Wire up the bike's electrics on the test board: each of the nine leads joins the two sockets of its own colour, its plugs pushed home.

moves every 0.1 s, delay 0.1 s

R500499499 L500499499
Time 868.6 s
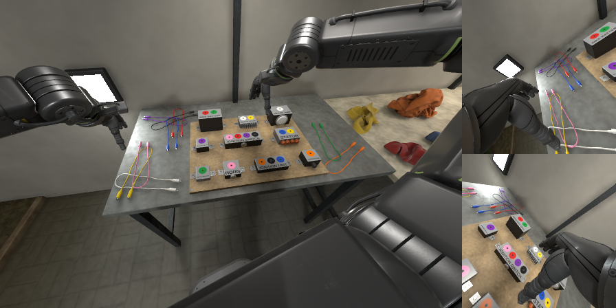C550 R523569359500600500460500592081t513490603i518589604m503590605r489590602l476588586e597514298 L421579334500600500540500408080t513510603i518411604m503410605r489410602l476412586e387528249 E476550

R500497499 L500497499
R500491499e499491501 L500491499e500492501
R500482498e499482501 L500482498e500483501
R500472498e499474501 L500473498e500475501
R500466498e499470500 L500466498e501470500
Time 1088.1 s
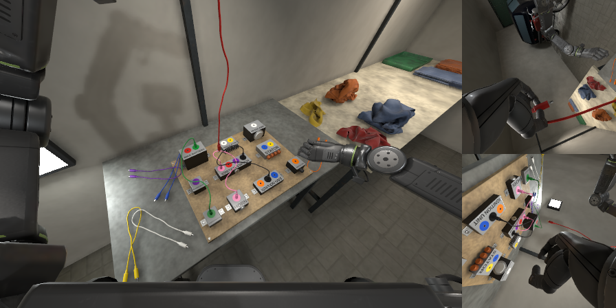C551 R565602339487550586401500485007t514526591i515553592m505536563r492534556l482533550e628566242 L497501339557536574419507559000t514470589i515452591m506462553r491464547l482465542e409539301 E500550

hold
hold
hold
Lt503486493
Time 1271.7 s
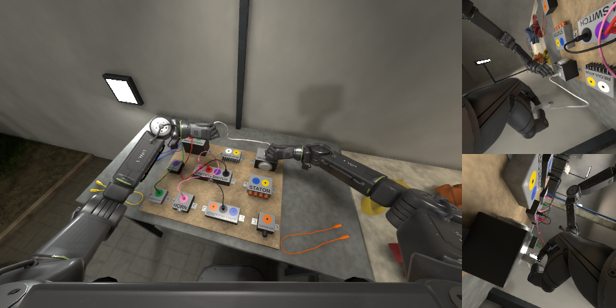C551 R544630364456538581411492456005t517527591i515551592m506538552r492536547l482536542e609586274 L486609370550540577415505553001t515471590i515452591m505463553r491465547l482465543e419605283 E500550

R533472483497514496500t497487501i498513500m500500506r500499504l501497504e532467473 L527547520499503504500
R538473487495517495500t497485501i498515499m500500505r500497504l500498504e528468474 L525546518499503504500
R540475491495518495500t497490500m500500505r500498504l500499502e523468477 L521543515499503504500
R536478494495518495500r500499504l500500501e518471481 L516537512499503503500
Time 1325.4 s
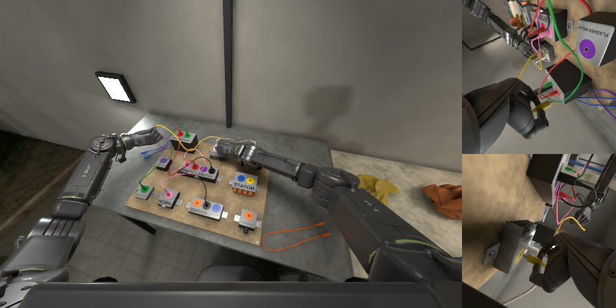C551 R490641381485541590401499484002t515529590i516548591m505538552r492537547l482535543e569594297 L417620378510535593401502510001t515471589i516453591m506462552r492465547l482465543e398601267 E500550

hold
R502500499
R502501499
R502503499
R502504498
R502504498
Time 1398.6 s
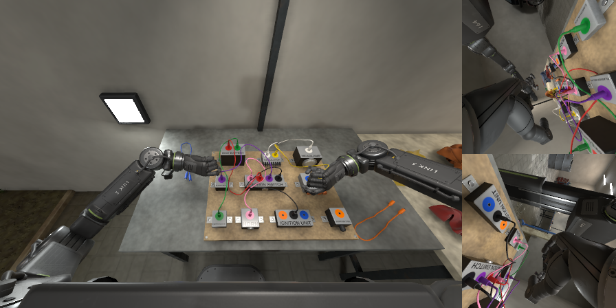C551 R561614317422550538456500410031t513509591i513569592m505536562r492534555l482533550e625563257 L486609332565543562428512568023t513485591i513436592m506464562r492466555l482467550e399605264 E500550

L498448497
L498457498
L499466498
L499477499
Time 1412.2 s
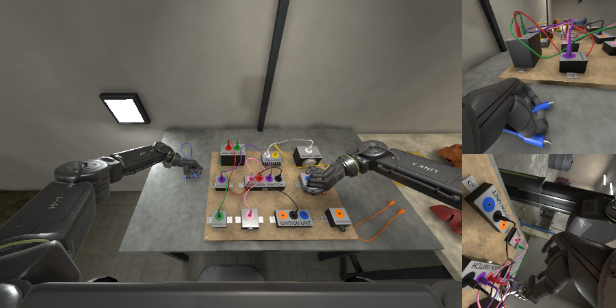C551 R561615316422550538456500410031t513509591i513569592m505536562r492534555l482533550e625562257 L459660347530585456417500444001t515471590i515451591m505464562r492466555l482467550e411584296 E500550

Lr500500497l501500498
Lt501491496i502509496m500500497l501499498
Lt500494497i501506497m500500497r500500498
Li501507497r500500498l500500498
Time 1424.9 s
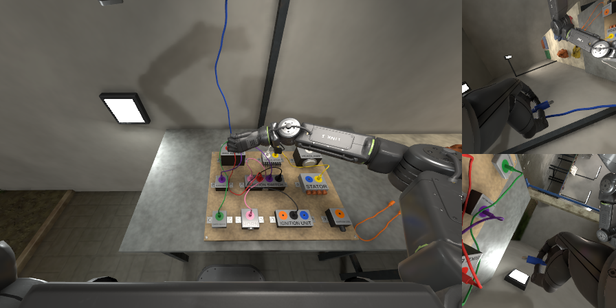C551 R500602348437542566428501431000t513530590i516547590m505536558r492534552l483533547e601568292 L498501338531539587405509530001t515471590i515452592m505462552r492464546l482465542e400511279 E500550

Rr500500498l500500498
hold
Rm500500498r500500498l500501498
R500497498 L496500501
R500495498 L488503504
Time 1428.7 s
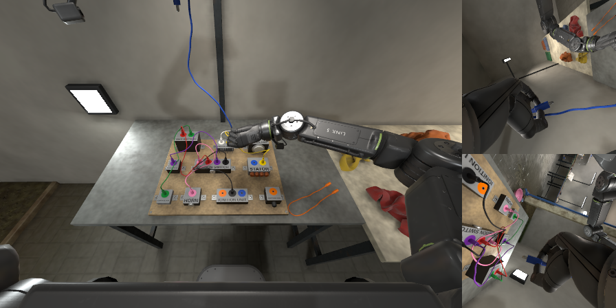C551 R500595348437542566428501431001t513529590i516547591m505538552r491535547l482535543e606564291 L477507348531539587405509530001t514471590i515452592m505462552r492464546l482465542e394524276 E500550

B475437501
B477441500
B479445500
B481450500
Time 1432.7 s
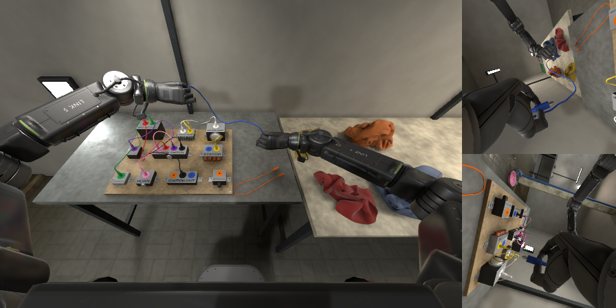C551 R529610359451540578413484453001t513529590i516547591m505538552r491535547l482535543e612577277 L467578375540545580409508541001t514471590i516452592m505462553r492464546l482465542e391560286 E500550

L514568513t501491496i501509495
L514568512499503501500t501489495i501511494
L513568511t502488494i502512493
L511569509499502501500t502486493i503513492
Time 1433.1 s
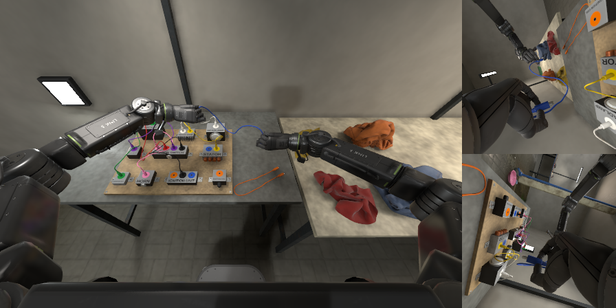C551 R529610359451540578413484453001t513529590i516547591m505538552r491535547l482535543e612577277 L471601379542546578411508544001t514470590i516452592m505462553r492464546l482465542e399572291 E500550

L509568507499502500500t503485491i503515490
L506563504499502501500t503484491
L504556502
L502545500
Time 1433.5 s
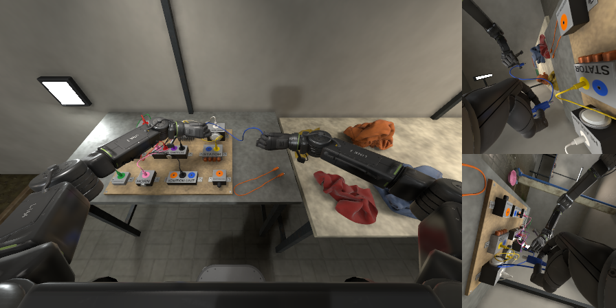C551 R529610359451540578413484453001t513529590i516547591m505538552r491535547l482535543e612577277 L474623382544547576412508546000t515470590i515452592m505462553r492464546l482465542e408584293 E500550

L501535499
L501526499t502486493i503514492
L500518499t501491496i502509495m500500499
L500510499t501493497i502507496
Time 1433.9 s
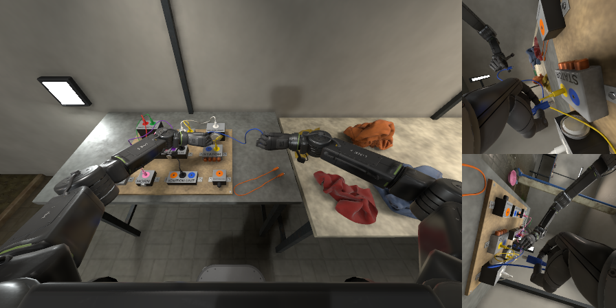C551 R529610359451540578413484453001t513529590i516547591m505538552r491535547l482535543e612577277 L474633382544547576412508546000t514470590i515452592m505462553r492464546l482465542e414589293 E500550

hold
L500501498
hold
hold
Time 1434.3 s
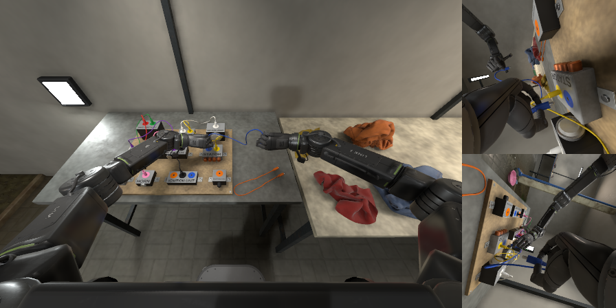C551 R529610359451540578413484453001t513529590i516547591m505538552r491535547l482535543e612577277 L474634382544547577411508546001t514470590i517451592m505462552r492464546l482465542e414590293 E500550

hold
L499503499499500495500
L498508500499499490500
L498512500499499487500
L498513500499498487500
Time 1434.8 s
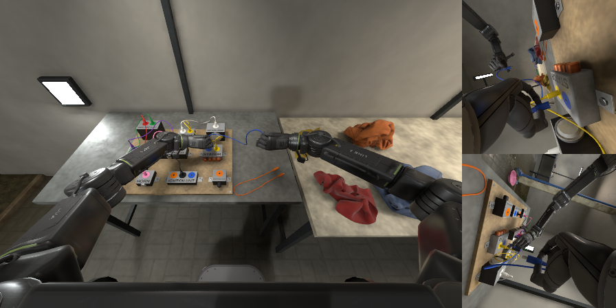C551 R529610359451540578413484453001t513529590i516547591m505538552r491535547l482535543e612577277 L474637382547544576412516545001t514470590i517451592m505462552r492464546l482465542e417592293 E500550

L499510499499499490500
L499508498
hold
hold
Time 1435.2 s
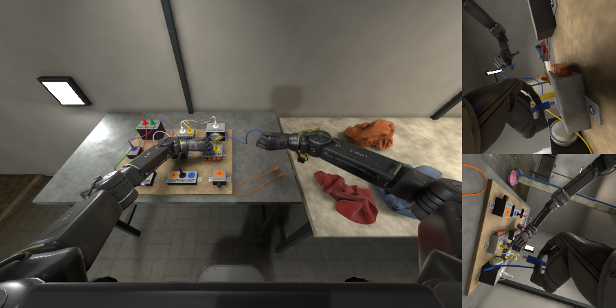C551 R529610359451540578413484453001t513529590i516547591m505538552r491535547l482535543e611577277 L474640382550541576414524545001t514470590i517451592m505462552r492464546l482465542e422595294 E500550

hold
L500499499
hold
hold
hold
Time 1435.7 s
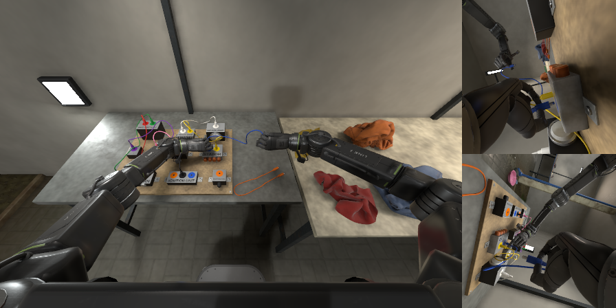C551 R529610359451540578413484453001t513529590i516547591m505538552r491535547l482535543e611577277 L474640383550541576414524544001t514470590i517451592m505462552r492464546l482465542e423595294 E500550

L499499499
L499500499
L499501499
L499503499
L499503497t503493497i500508496
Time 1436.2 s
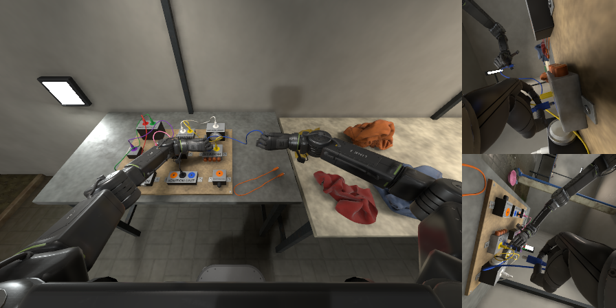C551 R529610359451540578413484453001t513529590i516547591m505538552r491535547l482535543e612577277 L473641383550541576414524545001t514470590i517451592m505462552r492464546l482465542e424595294 E500550

L498503496
L498505496
L499506497t503491496i501509495m500500501
Lt503489495i502511494
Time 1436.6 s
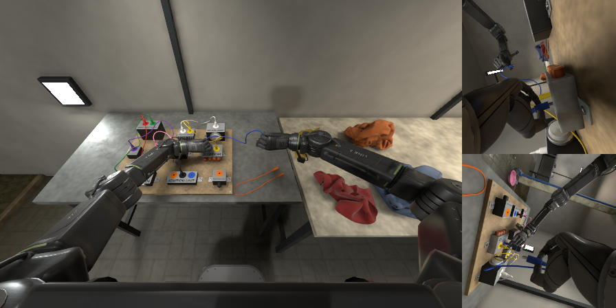C551 R529610359451539578413484453001t513529590i516547591m505538552r491535547l482535543e612577277 L473642383550541576414524544001t514470590i516451592m505462552r492464546l482465542e425595295 E500550

Lt503488494i502512493
Lt504487493i500514491
Lt503485492i498514491
Lt504484491i502516490
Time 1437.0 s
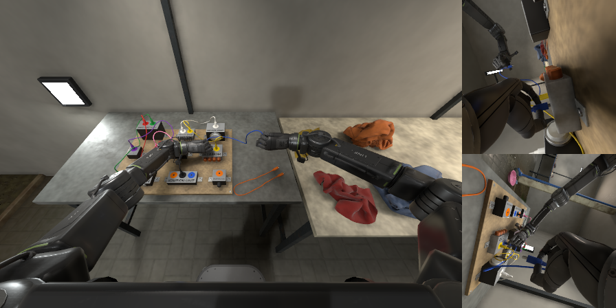C551 R529610359451540578413484453001t513529590i516547591m505538552r491535547l482535543e611577277 L473642383550541576414524544000t512470589i516452591m505462553r492464546l482465542e425596295 E500550

hold
hold
L500501498t506478486i505521484r500500501
Lt507476483i506523481
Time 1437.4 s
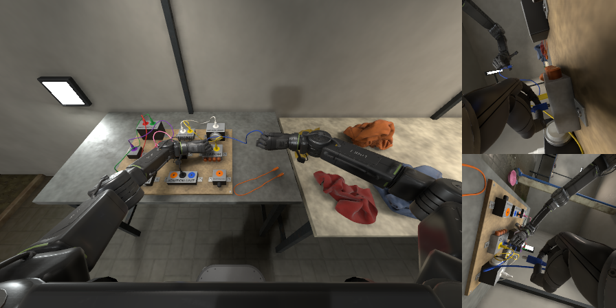C551 R529610359451539578413484453001t513529590i516547591m505538552r491535547l482535543e611577277 L473643382550541576414524544000t511469589i516452591m505462553r492464547l482465542e425596295 E500550

L500503498
L499504498t508476482i506523481r500499500
L499505498
L498506498t508476483
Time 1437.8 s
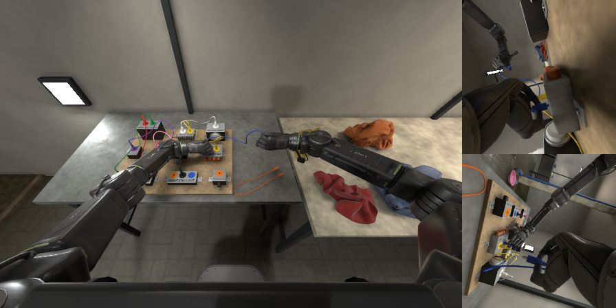C551 R529610359451539578413484453001t513529590i516547591m505538552r491535547l482535543e611578278 L473643383551541576414524545000t510469589i515452591m505462553r492464547l482465542e426596296 E500550

hold
hold
L498505499
hold
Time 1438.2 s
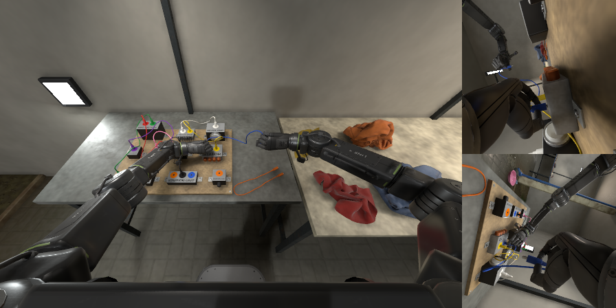C551 R529610359451539578413484453001t513529590i516547591m505538552r491535547l482535543e611578278 L473643383551541576414524545000t509468589i515452591m505462553r492463547l482465542e427596296 E500550

hold
hold
L499502498t509479485i506522483r500501500l500500501
L500500498501500502500t507488494i503513492m500501504r500501501l501501503
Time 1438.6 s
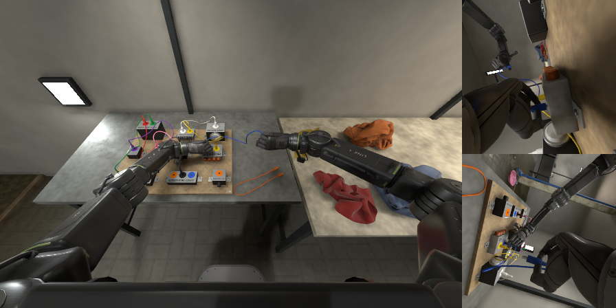C551 R529610359451539578413484453001t513529590i516547591m505538552r491535547l482535543e611578278 L473643383551541576414524544000t509468589i515452591m505462553r492464547l482465543e427596296 E500550

L500496498502501507500t505501500i500500499m500500505r500501504l501502506
L500493498504502513500t504506501i499495500m500502507r500502507l501502506
L499488497505503518500t505506501i499495500m500500503
L500485496506503519500t504505501i499495500m500500502l500501502
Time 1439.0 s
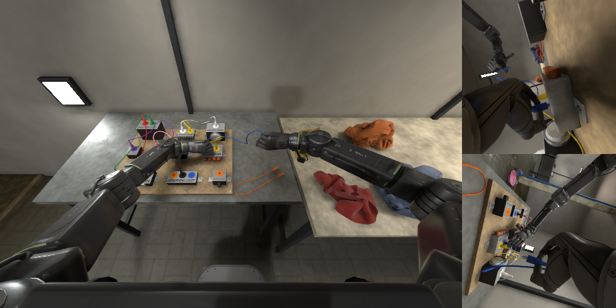C551 R529610359451540578413484453001t513529590i516547591m505538552r491535547l482535543e612577277 L473642382547544577412512547004t514473590i515448591m505464559r492466553l482467549e421594294 E500550

L500487495504502514500t502502501i500498500m500500502r500500502l500500501
Lt500500501m500500502
Li500501500m500500503
hold
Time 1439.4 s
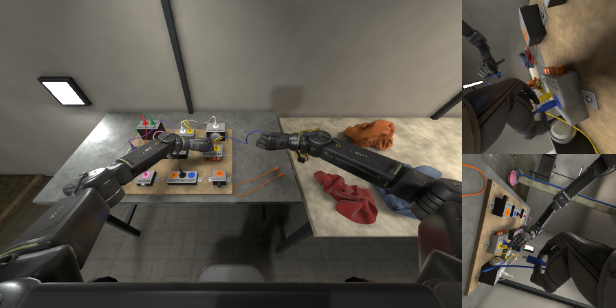C551 R529610359451539578413484453001t513529590i516547591m505538552r491535547l482535543e612577277 L473639382542547577412500548007t515475591i515446591m505464561r492466555l482467550e415591294 E500550

hold
hold
L499498499t500496499i501505500
hold
hold
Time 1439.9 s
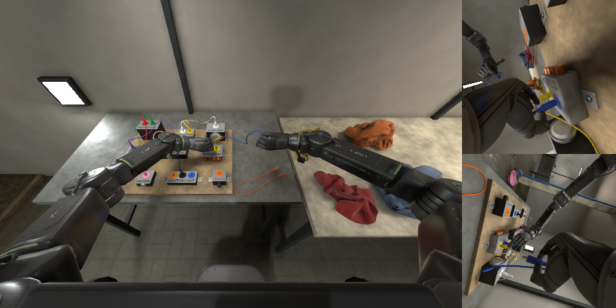C551 R529610359451540578413484453001t513529590i516547591m505538552r491535547l482535543e612577277 L473639381543547577412500548004t515473591i515448592m505464563r492466555l482467550e415590293 E500550

L499499499i500505500
Lt499498500
Li500505500
Lt500500499i500501498m500500499
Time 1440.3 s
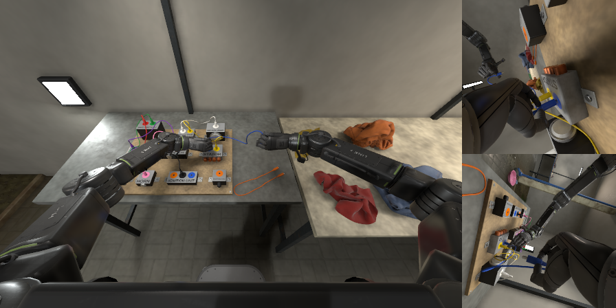C551 R529610359451540578413484453001t513529590i516547591m505538552r491535547l482535543e612577277 L473639382543547577412500548000t515471591i515452592m505464563r492466555l482467550e415590293 E500550

Lt501497498i501504497m500500498r500500498l500500498
Lt501496497m500500497
L500500498t501495498i501505498m500500497r500500497l501500498
Lm500500497l501500498
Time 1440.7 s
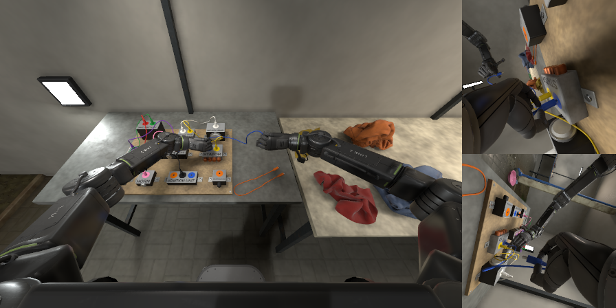C551 R529610359451540578413484453001t513529590i516547591m505538552r491535547l482535543e612577277 L473639382543547577412500548000t515471590i516453592m505464560r492466553l482467548e415590293 E500550

Lm500500497r500500498
Lt501491496i501509495r500500498l500500498
Lt502485492i503514491m500500497r500500498l500500498
Lt503483490i504515489r500500498
L501501498i504516489m500500497r500500498l500500498
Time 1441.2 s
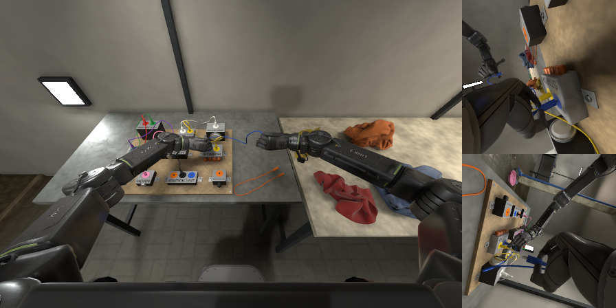C551 R529610359451540578413484453001t513529590i516547591m505538552r491535547l482535543e611577277 L473639382543547577412500548000t514471590i515453592m505464556r492466550l482467546e415590294 E500550

L501503499t503483490r500499498
L500505499m500499498l500499499
L499507499r499499499l500499499
L498509499
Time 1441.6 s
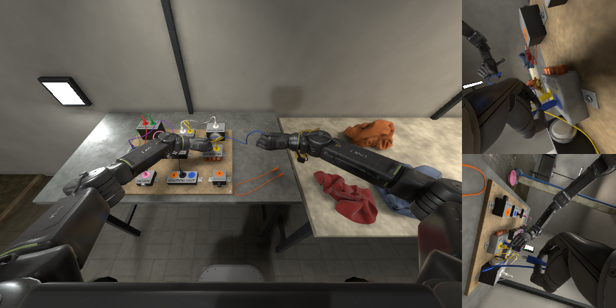C551 R529610359451539578413484453001t513529590i516547591m505538552r491535547l482535543e611577277 L473639382543547577413500548000t514468589i516455590m505463553r492465548l482466544e416591294 E500550

L497510499
L497511499t503487493i503513493r500499499l500499499
L497512500500500501500
hold
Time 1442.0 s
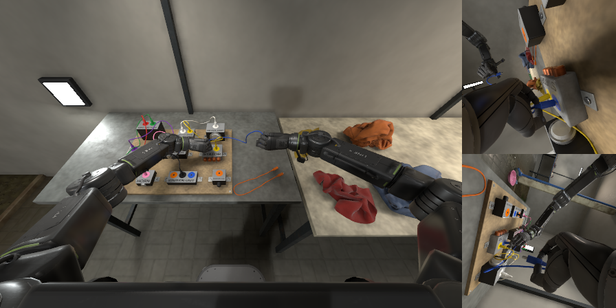C551 R529610359451539578413484453001t513529590i516547591m505538552r491535547l482535543e611578279 L473640383543547577412500548000t513466588i516457589m505463552r491465548l482465543e416591295 E500550

L497512501
hold
hold
L496509500
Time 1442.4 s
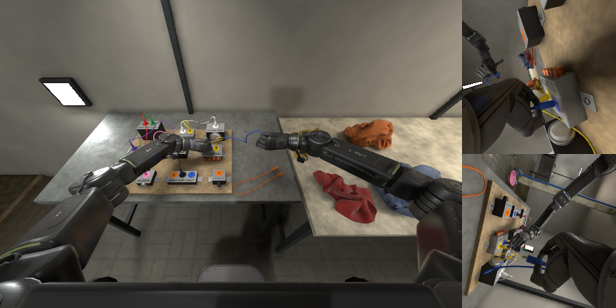C551 R529610360451539578413484453001t513529590i516547591m505538552r491535547l482535543e611578279 L473641383543547577413500548000t511465588i516457589m505463551r492464547l482465543e417591296 E500550

Lt506488493i503513492
Lt506487492i503514491
Lt506486491i503514490
Li503515490
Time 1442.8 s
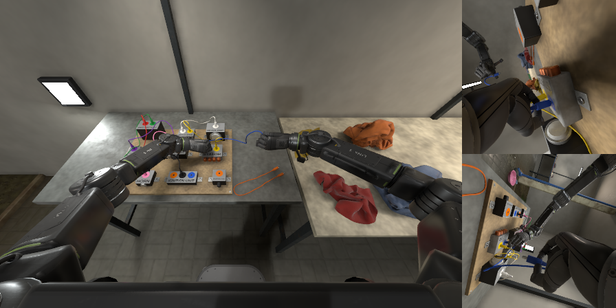C551 R529610359451539578413484453001t513529590i516547591m505538552r491535547l482535543e611577278 L473642382542547577412500548000t511465589i516458591m505462550r492464547l482465543e417592295 E500550

Lt506485490i503515489
L498503498t505489493i502511492m500500504r500500501l500500501
L499502499t504499498i500500498m500501507l501502502
L499500499t503508500i498490500m500501511r500501504l501502504
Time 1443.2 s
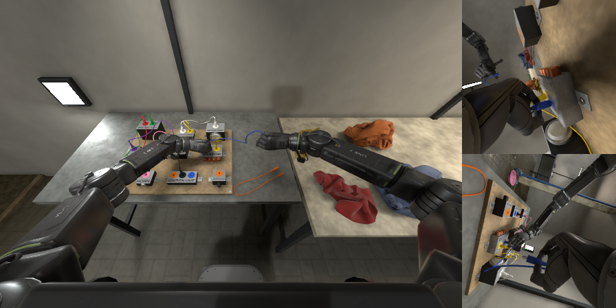C551 R529610359451539578413484453001t513529590i516547591m505538552r491535547l482535543e611578278 L473642382543547577412500548000t511464590i516458591m505463550r492464548l482465543e417592295 E500550

L499498499t503510501i498488501r500502507l501502506
L500494498t503509501i499489501m500499510
L501493497501500499500t502506500m500499508l500500503
L501494498t501502500i500499500m500499508r500500502
